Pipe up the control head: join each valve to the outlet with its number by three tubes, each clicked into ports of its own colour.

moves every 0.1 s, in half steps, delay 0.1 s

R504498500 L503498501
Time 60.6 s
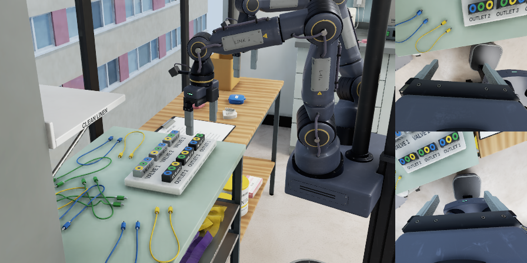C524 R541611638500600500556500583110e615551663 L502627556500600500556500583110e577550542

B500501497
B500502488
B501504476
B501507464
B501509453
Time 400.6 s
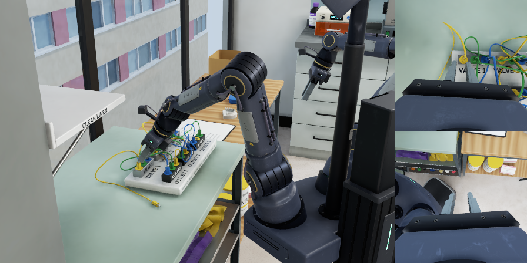C524 R600644666463593506517500598030e677586606 L455667589450584521540500592022e529580524

L527470415473498457500
L515508416470500450500
L506534426469504448506
L504544446467512447500
L502542469468520448500
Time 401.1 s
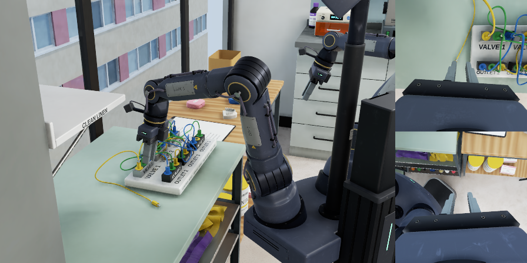C524 R601644666463593507517500598030e677586606 L461662568487599500542506591022e529580524

L501540482470524450500
L504542488469524448500
L504544494470526450500
L504546498474524452500
L504546498478518464500
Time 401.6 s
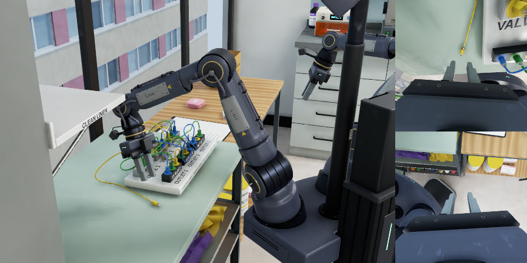C524 R600644666463593507517500598030e677586606 L462674563531590470563505578028e511585562

L504538500486512478500
L504522500
L502508499499502498500
hold
hold
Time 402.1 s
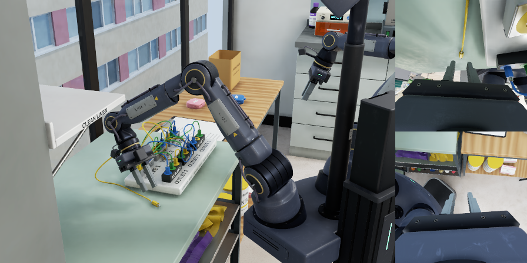C524 R600644666463593506517500598030e677586606 L462682564544578456571500571028e502595574

hold
L512506488
L521516478
L518530480501498502500
L511540489
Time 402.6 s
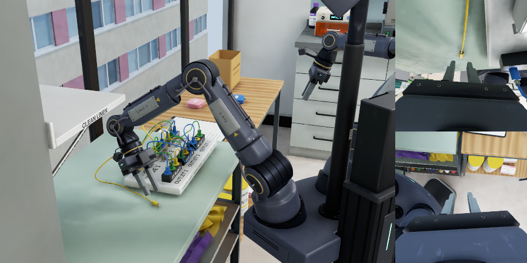C524 R600644666463593506517500598030e677586606 L465685561544579457571500571028e502594573

L505540496
L502532499
L502518499
L501506497
L501500497500500500472
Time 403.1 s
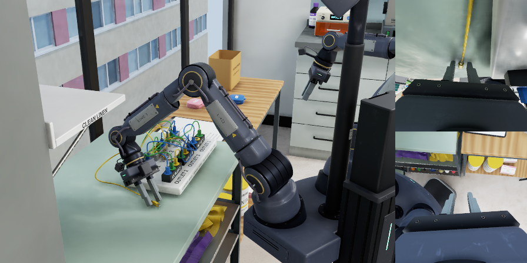C524 R600644666463593506517500598030e677586606 L466693560544579457570500571027e500597574

hold
hold
hold
hold
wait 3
L502476499501498502500
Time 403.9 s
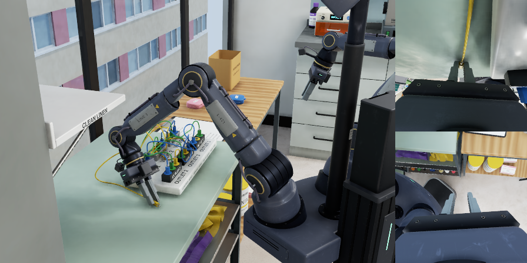C524 R600644666463593506517500598030e677586606 L466692560544579457570500571012e500597575

L504446500502498506500
L509414505507496517500
L511394511511492526500
L514388518513490531500
L514386529515490535500
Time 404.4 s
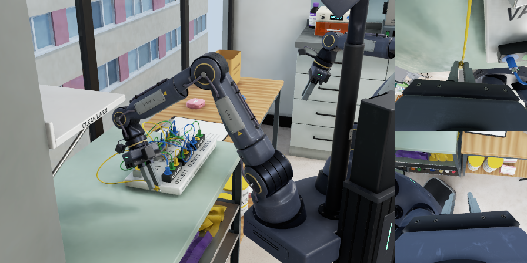C524 R600644666463593506517500598030e677586606 L467676562536585462567505574012e510586564

L518396544515488537500
L520408559517488541500
L525418574520486542500
L528434584520486542500
L532446593518486544500
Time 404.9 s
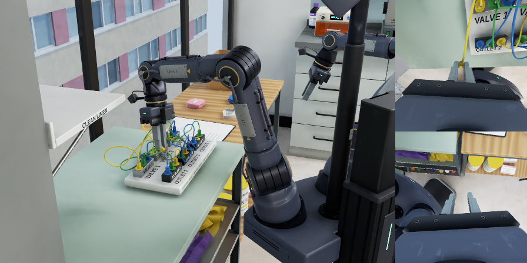C524 R601644666463593506517500598030e677586606 L472649575505598479555515582012e526578536

L534458596519486546500
L538470597521488545500
L541478598522490543500
L545488603523494540500
L548498605525502535500
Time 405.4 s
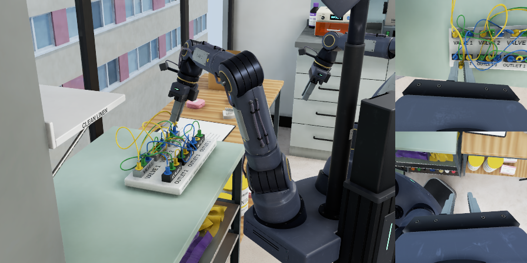C524 R600644666463593506517500598030e677586606 L481639601465594495537519591012e527579530

L553510601525512529500
L557522600526518526500
L558536593524522522500
L559550584523522519500
L558570577523522519500e534492560
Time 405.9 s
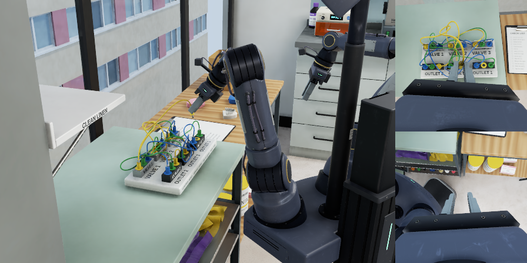C524 R601644666463593506517500598030e677586606 L496643629442579521543509590012e530577542

L546580568522520517500
L515586563520518516500
L484584554516516513500
L468568537
L465544519503504501500
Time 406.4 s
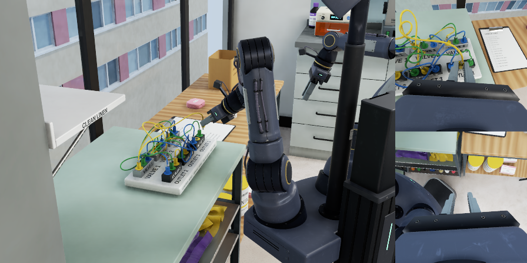C524 R601644666463593506517500598030e677586606 L504664649436562545558501581012e539576563

L473522509
L489506500
L497500497
hold
hold
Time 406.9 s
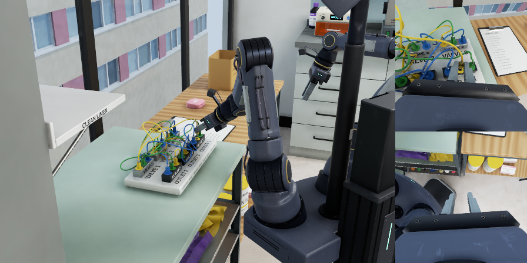C524 R601644666463593506517500598030e677586606 L499670652437562547560500580012e540578570

hold
L497504499
L496512502
L498512501
L499510498
L500510496
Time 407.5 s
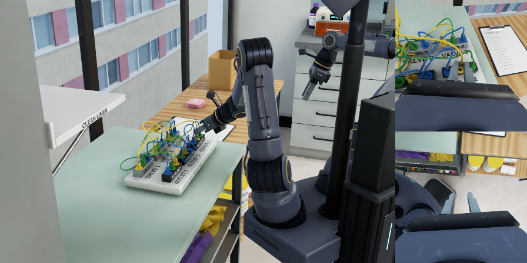C524 R601644666463593506517500598030e677586606 L498672653437562547560500580012e540579572

L498510496
L499512498497500499500
L498518496
L500524496497500497500
L500526494495500493500
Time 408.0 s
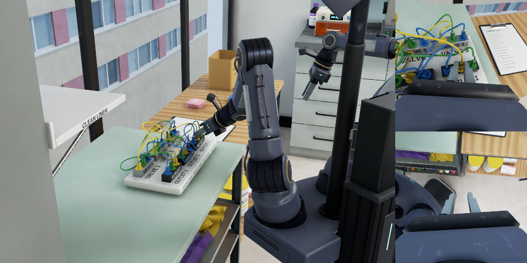C524 R601644666463593506517500598030e677586606 L499675653437562547560500580012e540579574

L500530494
L500528494495500493500
L500528494
L500528494492500492500
hold
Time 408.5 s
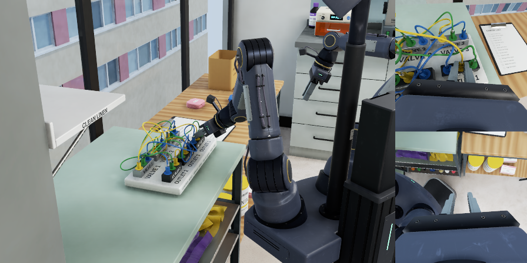C524 R601644666463593506517500598030e677586606 L499676652437562547560500580012e540580576

hold
L498518494496500495500
L498510496497500497500
L498504496
L498498496499500498500
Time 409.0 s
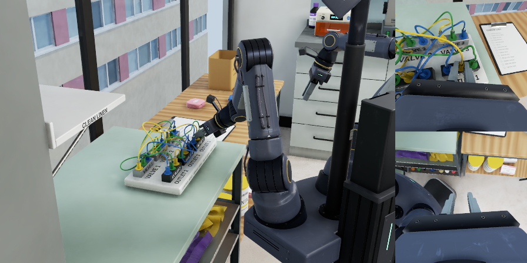C524 R601644666463593506517500598030e677586606 L499676652437562547560500580012e540580575

L498498496500500500500
hold
hold
L498498496500498500510
L498498496500498500509
hold
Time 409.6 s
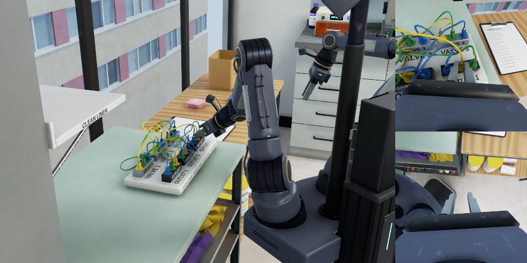C524 R601644666463593506517500598030e677586606 L499676652438563547560500580012e540579575

hold
L503496497
L518484486
L536472472
L546462459500498500500
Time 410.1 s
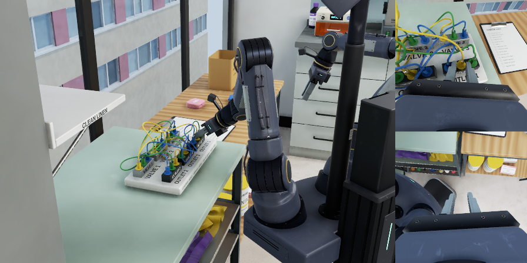C524 R600644666463593506517500598030e677586606 L501674650437563546559500580021e540579573

L549456451500494500500
L550454442500488500500
L546454433499484503500
L545452421499478503500
L544448408501474502519
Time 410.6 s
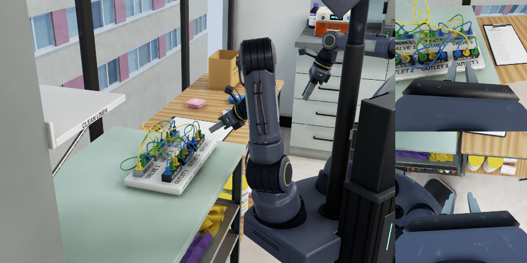C524 R601644666463593506517500598030e677586606 L514662635433562540551500586021e540575555

L541450405501474502500
L534454406501476502500
L525464425500484500500
L516474446500490500500
L507486469
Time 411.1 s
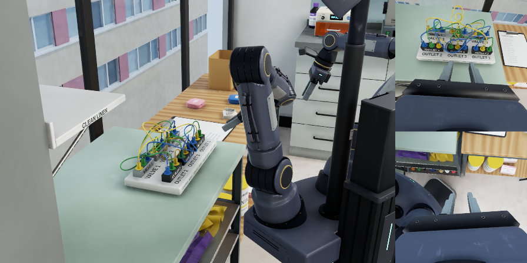C524 R601644666463593506517500598030e677586606 L524650613426562528535500594040e533576538

hold
hold
L500500500500498500500
hold
hold
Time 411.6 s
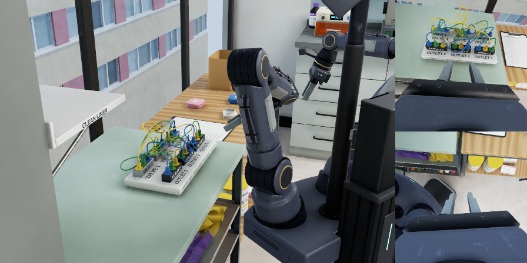C524 R601644666463593506517500598030e677586606 L524649610426562526533500594040e532577536

hold
hold
hold
hold
hold
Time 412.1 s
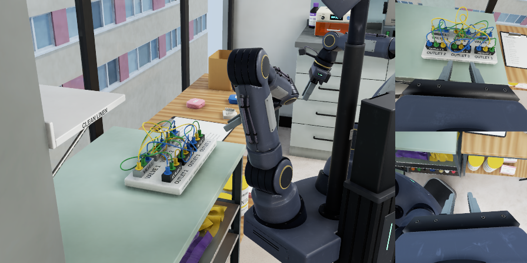C524 R601644666463593506517500598030e677586606 L524649610426562526533500594040e532577536

hold
hold
hold
hold
hold
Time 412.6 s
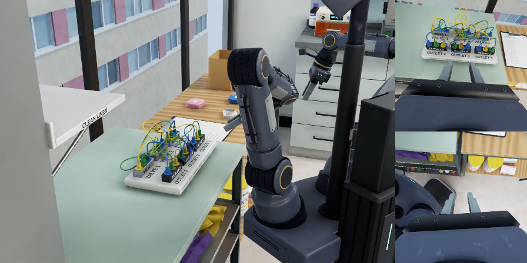C524 R601644666463593506517500598030e677586606 L524649610426561526533500594040e532577536

done
